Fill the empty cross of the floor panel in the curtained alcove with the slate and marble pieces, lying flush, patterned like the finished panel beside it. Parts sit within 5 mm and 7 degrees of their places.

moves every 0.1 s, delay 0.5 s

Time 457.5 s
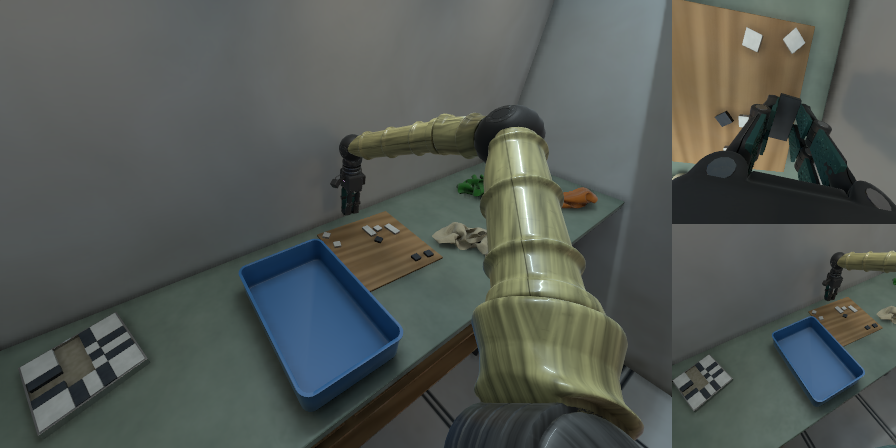C537 R513648471500600501466499594025e585548383

R456494465500507500500e480486500
R456495465499507501500e478487501
R456496465499507501500e475487501
R456497465500507500500e473488501
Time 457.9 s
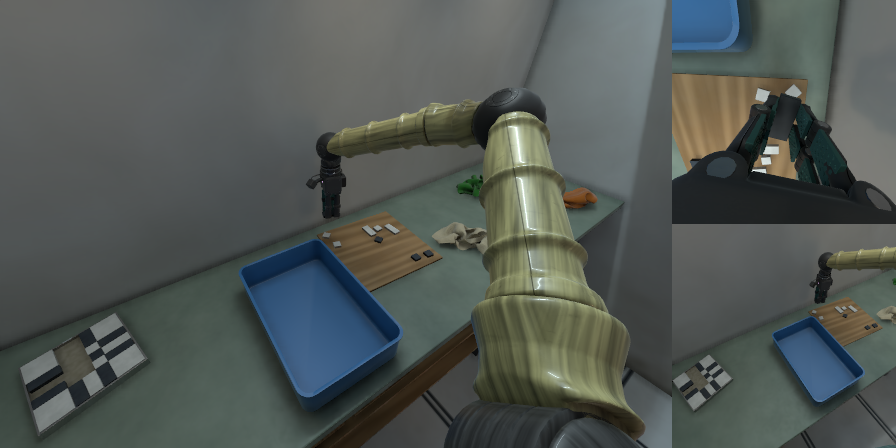C537 R495642455500600500476500597025e580541383

R455497465500507500500e471489500
R455498465499507500500e468489500
R456499466499508501500e467490500
R455500466500508501500e466490499
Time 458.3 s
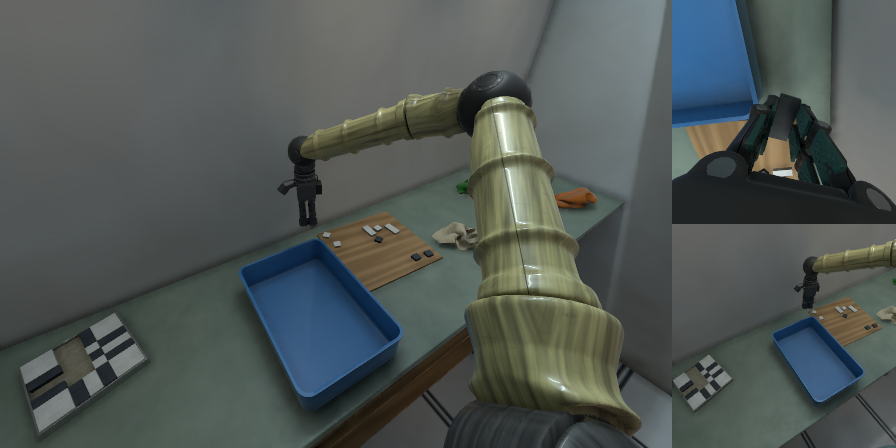C537 R478641442500600500486500599025e573536383

R455500466500507500500e463492498
R455499467500507500500e462492496
R455499467500507501500e461492495
R455499466500507501500e460493494
